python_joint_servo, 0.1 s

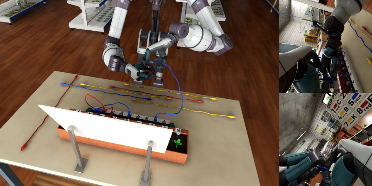R joints 35 11 -22 89 93 -48 25, 700 106 231, -25 97 1, 97 25 -1, 0, tips 24 44 132, 27 70 135, 9 56 79. L joints 47 39 -37 119 41 -58 -35, 706 96 256, 70 8 -71, -25 96 -13, 13, tips 24 -35 134, 26 -81 135, 9 -55 93. Torso joints 553. Base. Camera 1590 176 861, -74 -13 -66, -20 98 4
right.servo_j([0.606, 0.199, -0.387, 1.559, 1.621, -0.832, 0.431])
right.gripper.move(0.000)
right.move_thumb(0.024, 0.044, 0.132)
right.move_index(0.027, 0.070, 0.135)
right.move_middle(0.009, 0.056, 0.079)
left.servo_j([0.822, 0.683, -0.646, 2.069, 0.723, -1.018, -0.604])
left.gripper.move(0.013)
left.move_thumb(0.024, -0.035, 0.134)
left.move_index(0.026, -0.081, 0.135)
left.move_middle(0.009, -0.055, 0.093)
torso.move(0.553)
base.move(0.000, 0.000, 0.000)

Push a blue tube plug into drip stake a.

right.servo_j([0.606, 0.198, -0.386, 1.558, 1.623, -0.833, 0.430])
right.move_thumb(0.027, 0.056, 0.128)
right.move_index(0.029, 0.059, 0.128)
left.servo_j([0.758, 0.690, -0.627, 2.062, 0.695, -0.889, -0.627])
left.move_index(0.025, -0.082, 0.135)
